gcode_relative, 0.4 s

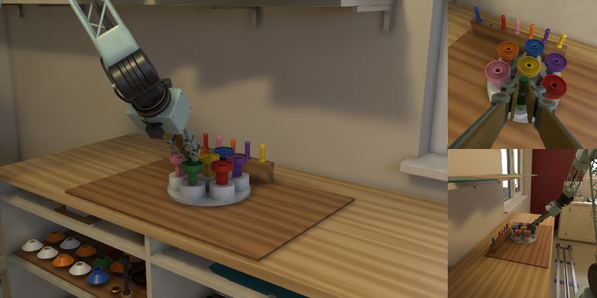R 434 -556 1030, 69 19 -69, 27 -96 0, 14. Base. Camera -573 -1493 1423, 75 61 -27, 63 -78 0

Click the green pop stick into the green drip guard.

G91 G1 X-0.4 Y0.2 Z-11.8 A0.0 B0.0 C0.0 S0.5
